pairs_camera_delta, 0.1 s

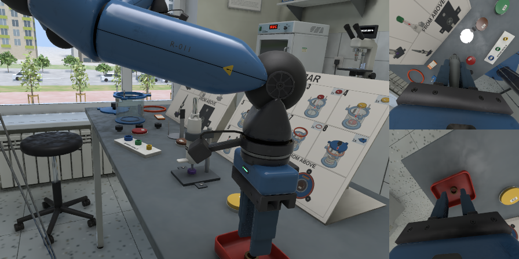R 86 156 406, -5 96 27, -24 -28 93, 31. L -102 -246 991, 10 93 34, -50 34 -79, 25. Base. Camera 304, 5 -96 -27

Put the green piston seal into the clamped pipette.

R: position x=-9 y=-26 z=+4 grip=+9 | L: position x=+0 y=+0 z=+0 grip=-24 | base forward=+0 left=+0 turn_left=+0.0
